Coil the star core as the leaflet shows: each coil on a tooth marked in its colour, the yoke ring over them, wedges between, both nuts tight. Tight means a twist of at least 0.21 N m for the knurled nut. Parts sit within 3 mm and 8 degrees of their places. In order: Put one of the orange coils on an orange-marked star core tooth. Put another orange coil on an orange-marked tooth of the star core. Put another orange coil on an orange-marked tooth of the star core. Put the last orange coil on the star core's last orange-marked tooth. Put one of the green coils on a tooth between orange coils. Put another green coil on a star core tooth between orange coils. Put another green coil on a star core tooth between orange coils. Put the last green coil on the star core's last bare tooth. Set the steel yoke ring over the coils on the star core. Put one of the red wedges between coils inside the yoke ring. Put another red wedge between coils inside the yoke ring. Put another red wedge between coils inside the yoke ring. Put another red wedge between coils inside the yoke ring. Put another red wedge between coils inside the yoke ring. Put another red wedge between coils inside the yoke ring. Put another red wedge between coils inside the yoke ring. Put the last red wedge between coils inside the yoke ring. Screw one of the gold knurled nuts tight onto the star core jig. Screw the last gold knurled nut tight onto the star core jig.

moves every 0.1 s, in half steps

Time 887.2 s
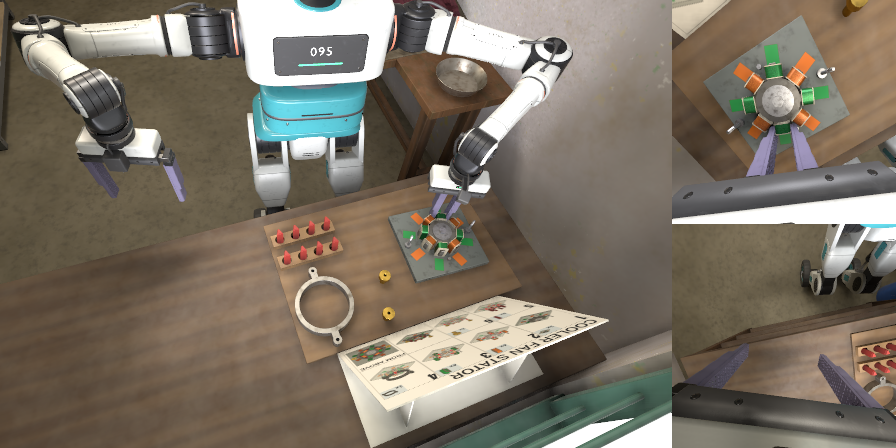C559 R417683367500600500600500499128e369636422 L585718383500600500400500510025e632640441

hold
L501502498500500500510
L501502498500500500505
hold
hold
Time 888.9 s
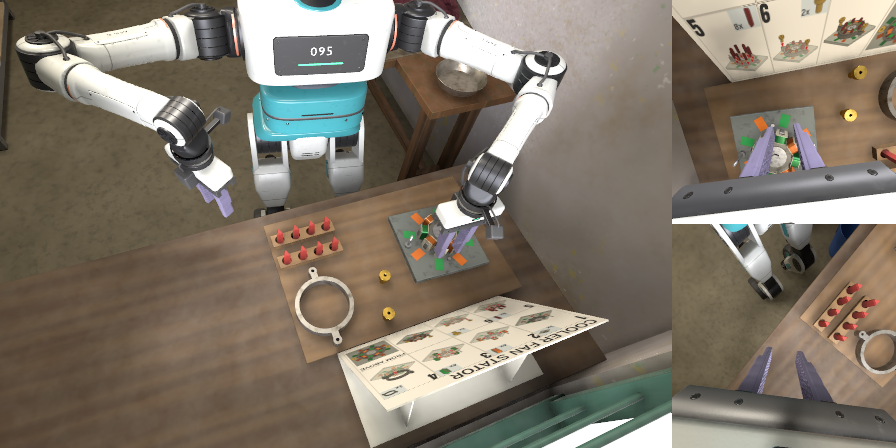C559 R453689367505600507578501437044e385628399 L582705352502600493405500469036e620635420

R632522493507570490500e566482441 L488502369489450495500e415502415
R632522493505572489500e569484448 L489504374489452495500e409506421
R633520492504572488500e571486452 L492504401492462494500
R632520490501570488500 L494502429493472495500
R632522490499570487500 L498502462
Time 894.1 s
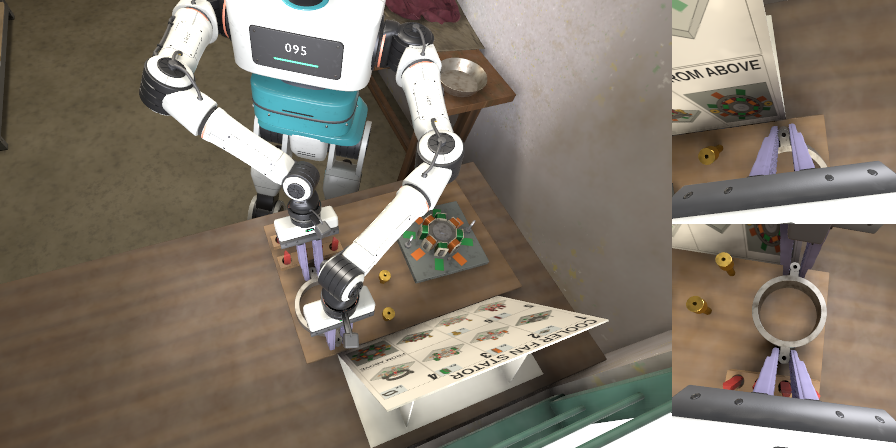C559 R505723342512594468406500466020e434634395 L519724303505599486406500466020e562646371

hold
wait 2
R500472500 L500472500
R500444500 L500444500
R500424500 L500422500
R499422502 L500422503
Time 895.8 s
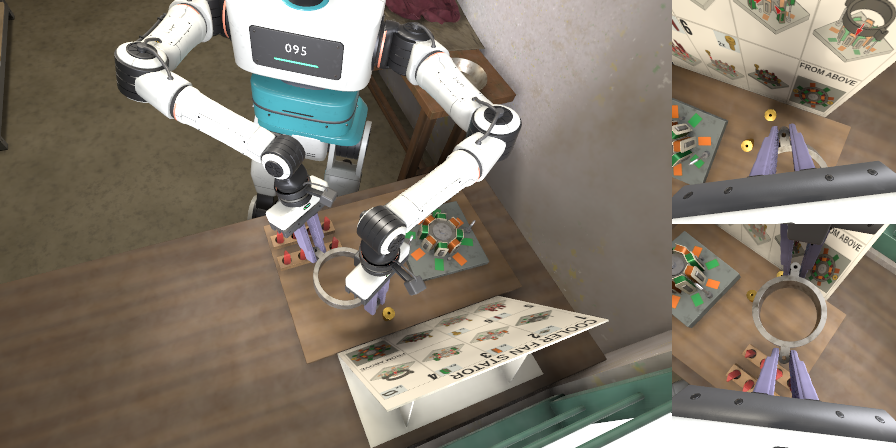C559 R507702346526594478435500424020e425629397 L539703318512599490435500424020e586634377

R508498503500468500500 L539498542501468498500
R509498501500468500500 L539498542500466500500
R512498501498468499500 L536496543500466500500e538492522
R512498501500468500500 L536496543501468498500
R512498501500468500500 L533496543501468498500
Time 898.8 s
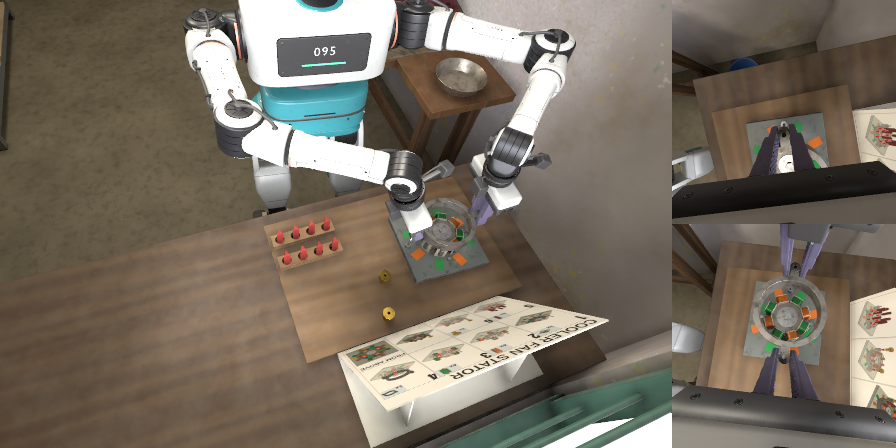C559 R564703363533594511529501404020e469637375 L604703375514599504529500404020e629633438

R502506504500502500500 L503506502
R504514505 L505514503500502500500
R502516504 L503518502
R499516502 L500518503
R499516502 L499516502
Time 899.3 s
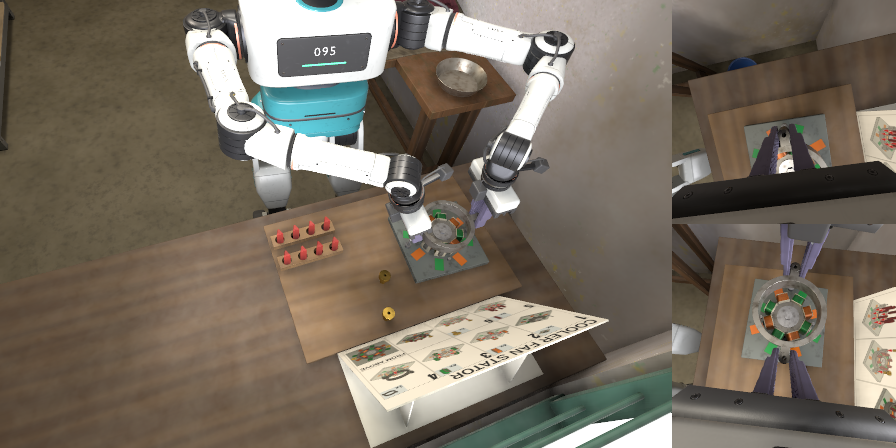C559 R565707364532594510529501404020e470639375 L605708375514599504528500404020e630635439

R500516500 L500516500
L500508500
R499500502
hold
hold
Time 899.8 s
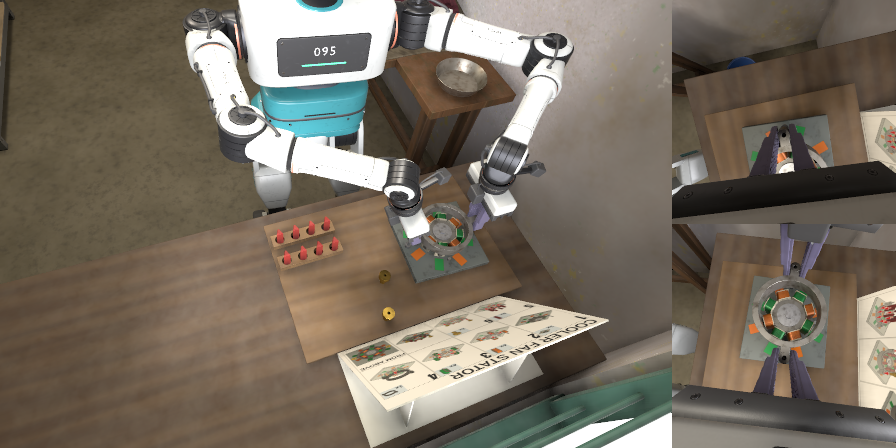C559 R565710364533594510528501404020e470640375 L605710375514599504528500404020e630636439

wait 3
L498494499
hold
hold
L497496500
hold
R500504500 L497504500
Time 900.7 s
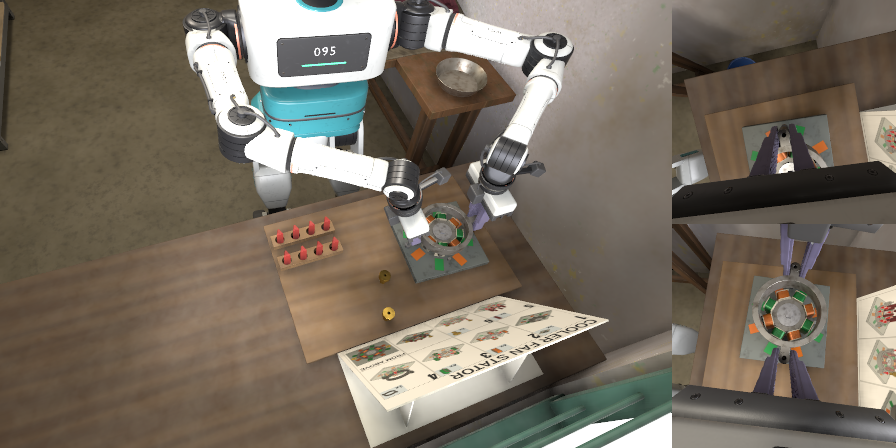C559 R565709364533594510528501404020e470640375 L605710375515599504528500404020e630636439

R500518500 L497518500
R500530500 L500528500
R500532500 L500530500
R499522502 L497522500
R499508502
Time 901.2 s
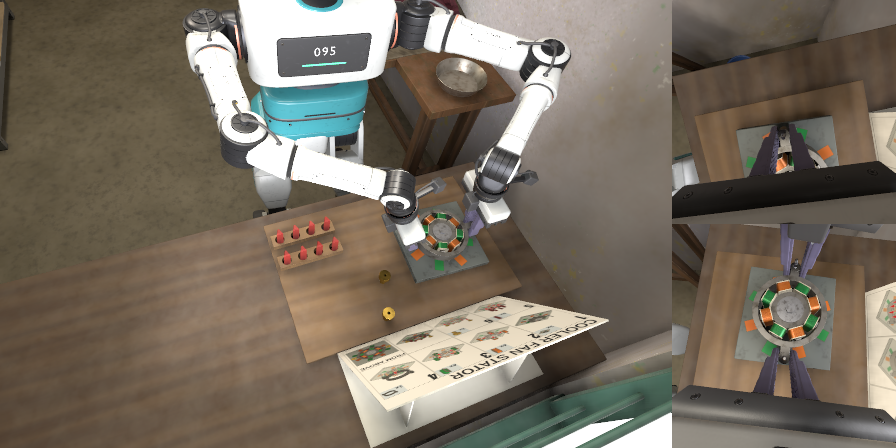C559 R565717364533594510528500404020e470644375 L605717375515599504528500404020e630639438

hold
hold
R502502501500500500512 L500500500500500500512
hold
hold
hold
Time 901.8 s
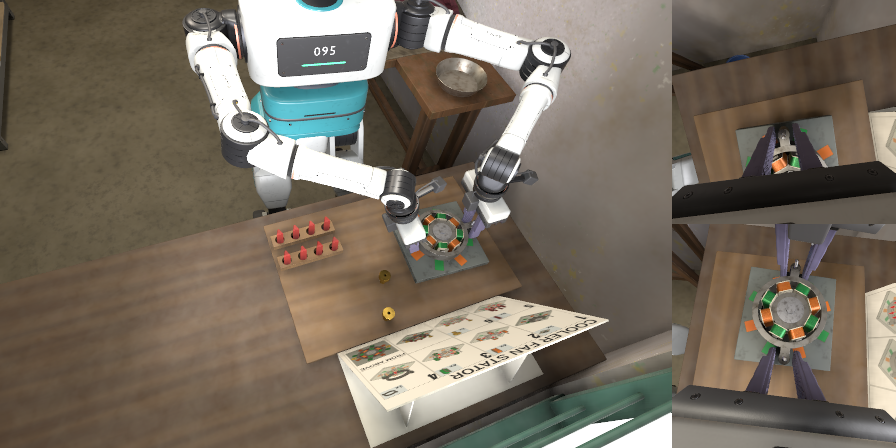C559 R565717364533594510529500404032e471644375 L605717375514599504528499404032e630639438

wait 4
L500502500
hold
hold
hold
R500468500 L500466500
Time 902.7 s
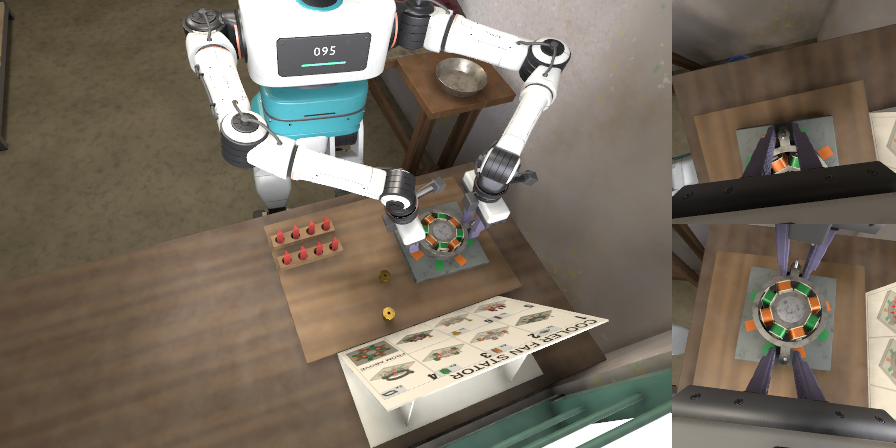C559 R565717364533594510529500404032e470645375 L605718375515599504528500404032e630639438

R494436498 L499436502500504500500
R466424500499492502500 L488428504500528500500
R434430503499484504500 L474440506500556503500
R403452502498476506500 L461464507501580506500e504484512
R380472503497470508500 L454488509503594507500e505490513
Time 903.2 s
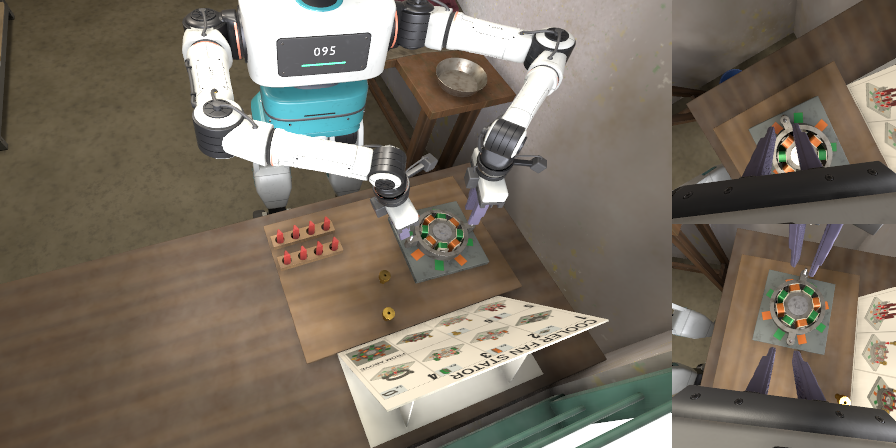C559 R552700364529595512538500408032e459635372 L599703376513599498490500401032e630634441

R370484504497468510500 L450500511503600507500
R370484504497468510500 L449504513503602507500
R370484504496468509500 L452508515505604506500
R368484502496466509500e401484511 L451508514505604506500
R368486502496466509500 L450508516505602503500
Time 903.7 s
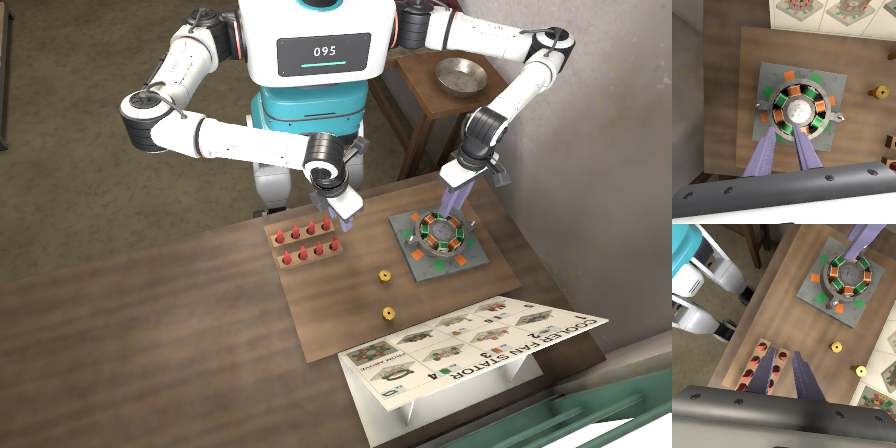C559 R520696364520597514561499421032e431631371 L587703379505600494417500444032e631635442

R368486502496468509500 L450508516505602503500e493498485
R370484501494468508500 L452508515506604502500
R370484501494468508500 L455508515507602500500
R370486501494468508500 L457508516507596500500
R371484499495468507500 L461506514506586499500
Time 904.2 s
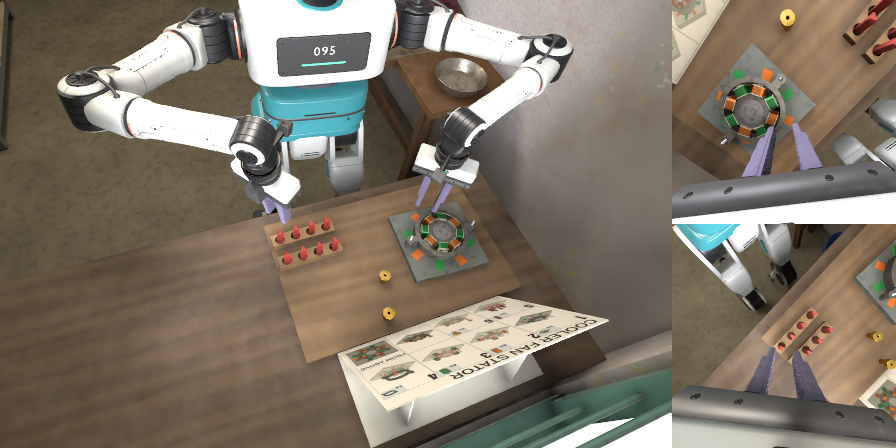C559 R485691364509599512582499443032e405631381 L574706384500600499407500537032e628636436

R371484499494466505500e414502559 L477504508503552500500
R371484499493466507500e421502564 L493502503500518500500
R372484500493468507500e424510569 Le500492503
R372484500494468505500e431514574
R374484499492468504500
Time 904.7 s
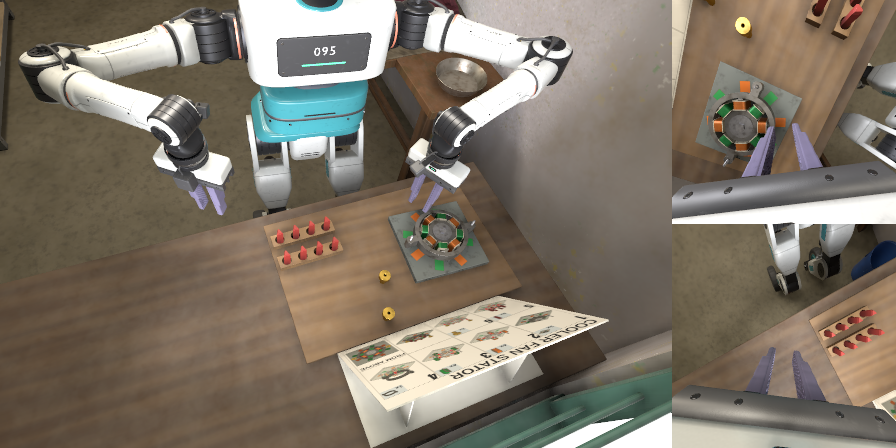C559 R447686364502600506596499473032e382633399 L570707385500600500424500565032e627635434

R382486500492472504500
R410488500495478504500 L500498500
R437494499498484503500
R457496499498488503500
R468498500499492502500
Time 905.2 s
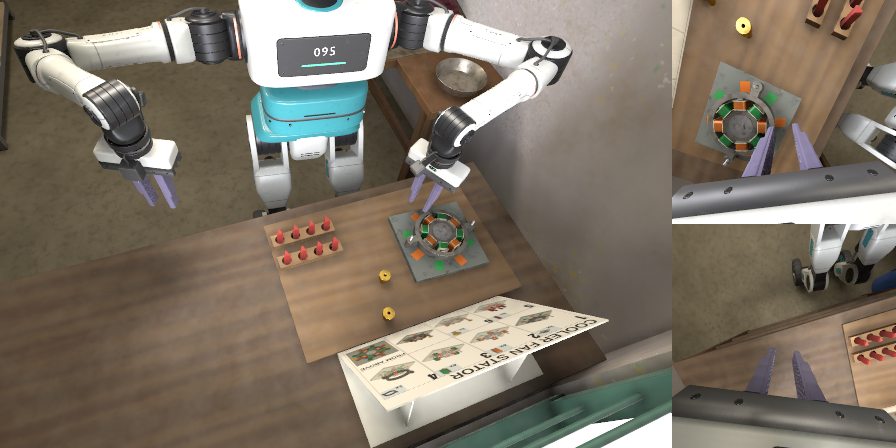C559 R425684364500600501600500492032e373637414 L570706385500600500423500564032e627635434

R483498500499496502500
hold
hold
B500500499
B500500492
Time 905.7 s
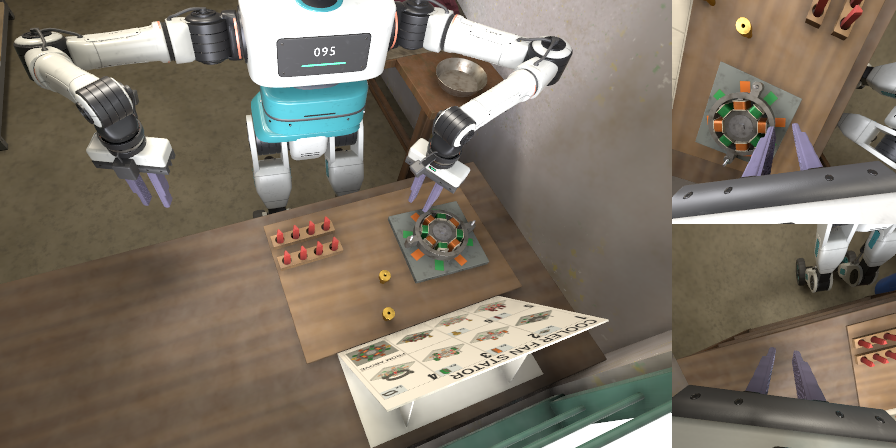C559 R422683364500600500600500494032e372638415 L570706385500600500424500564032e627635434

B500500479
L498500499 B500500464
R497500500 B500500451
B500500441
R499500502 B500500434
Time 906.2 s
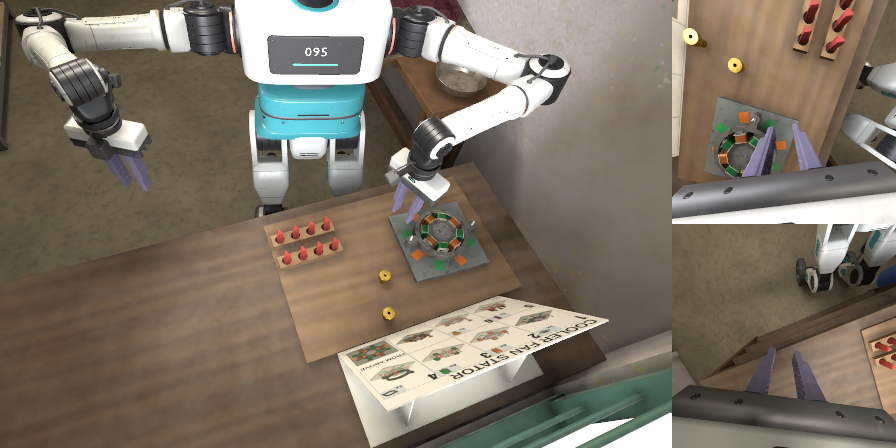C559 R410683374500600500598501482032e365638435 L559706377500600500432500573032e620635415

L498500499 B500500429
R499500502500502500500 B500500428
B500500431
R500500500 B500500437
L502500501 B500500446
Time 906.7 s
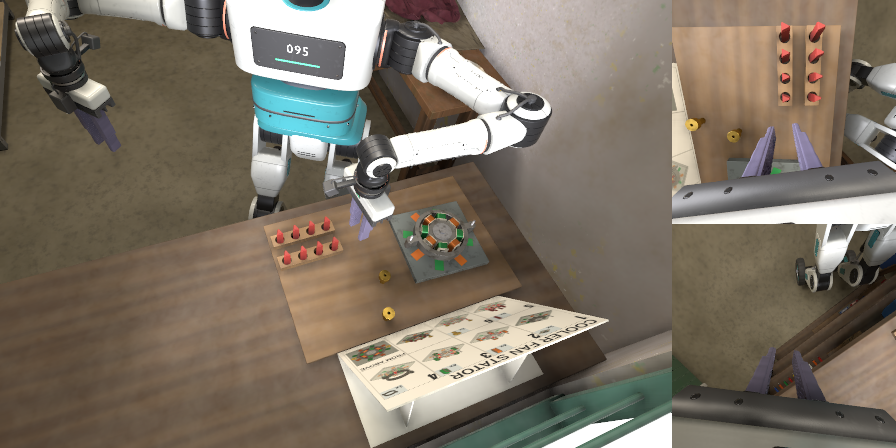C559 R385683404500600500588500453032e360638471 L529706364500600500456500590032e600635385

R501500498 B500500457
B500500470
R501500498 B500500484
R502500497500498500500 L503500500
hold
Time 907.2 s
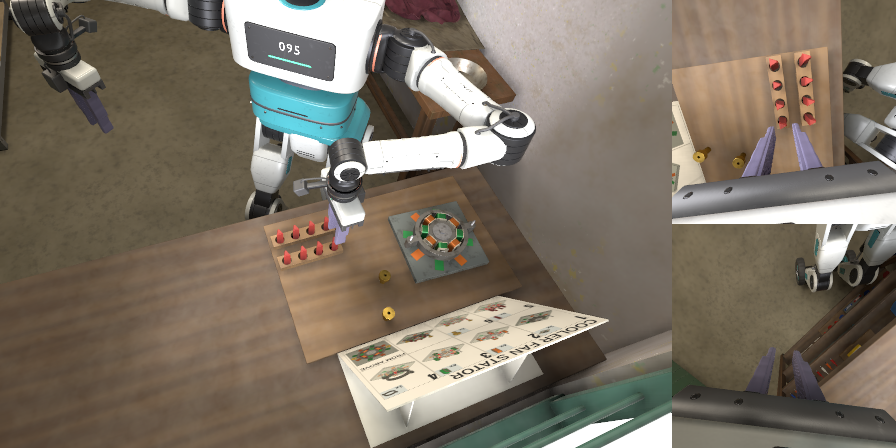C559 R379683415500600500584500445032e360638485 L518706361500600500465500594032e591635376

hold
hold
L500502500
L496516499
L491530499500502500500
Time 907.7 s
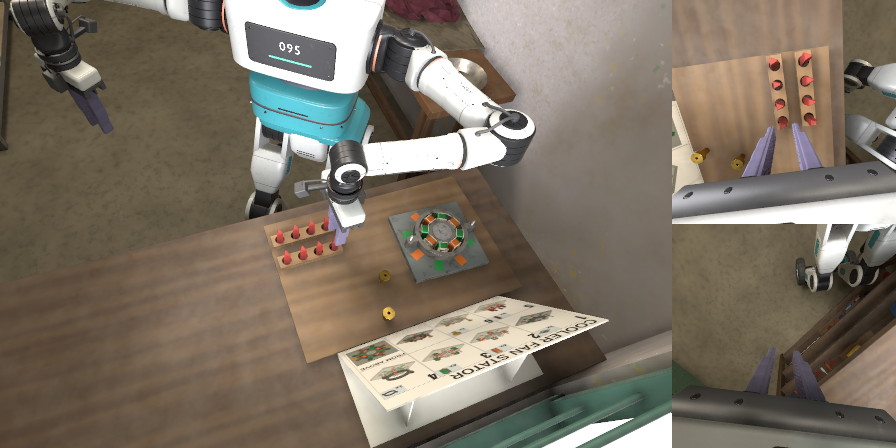C559 R379683415500600500584500446032e360638484 L518708361500600500465500594032e591636376

L492534497
L496530499
L500518500
L500506500
hold
hold
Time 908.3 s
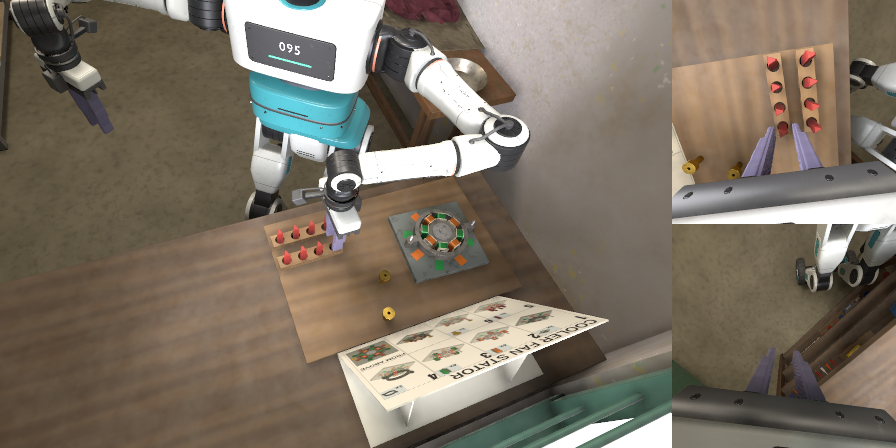C559 R379683415500600500584500446032e360638484 L517714361500600500466500594032e590638375

L500500500500500500468
hold
hold
hold
hold
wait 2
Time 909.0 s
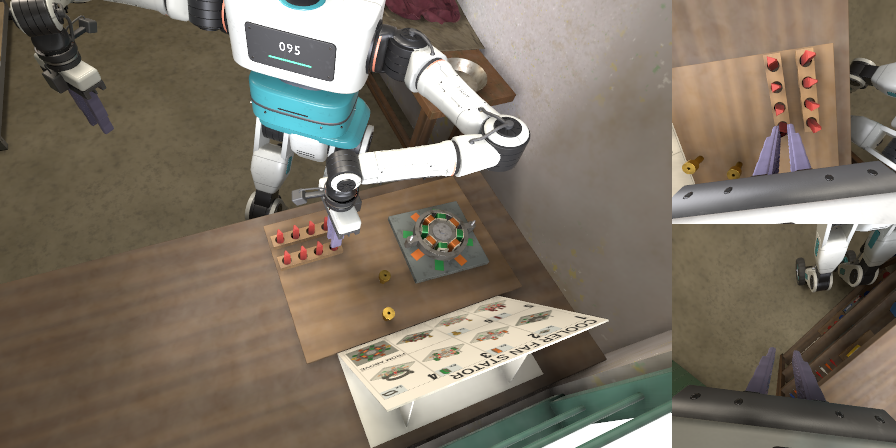C559 R379683415500600500584500446032e360638484 L517714361500600500466500594014e590638375

hold
L506466502500496500500
L519434504500490500500
L560432508500466500500
L601446513501444498500
